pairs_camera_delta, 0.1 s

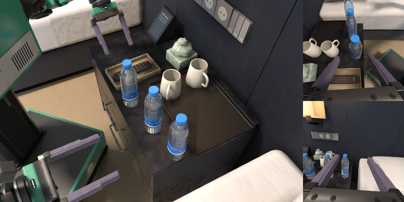R -96 111 498, 85 -34 39, 51 69 -51, 80. L -113 -187 863, 35 90 26, -84 43 -34, 80. Camera 789, 0 -62 -79

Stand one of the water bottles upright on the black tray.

R: position x=+0 y=+0 z=+0 | L: position x=-7 y=+2 z=-2 rotation rx=+0.1 ry=+0.8 rz=+1.2
